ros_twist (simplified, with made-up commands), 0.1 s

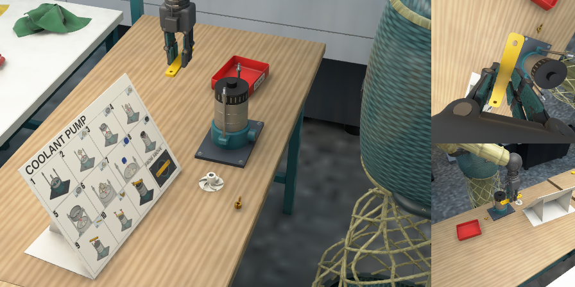R 683 -48 258, -1 0 -100, -100 0 1, 26. Camera 122 1357 1131, 25 -75 -61, -95 -31 0

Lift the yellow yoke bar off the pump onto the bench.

twist: {linear: {x: 0.110, y: 0.011, z: -0.181}, angular: {x: -0.06, y: 0.01, z: 0.00}}
gripper: {position: 0.000}
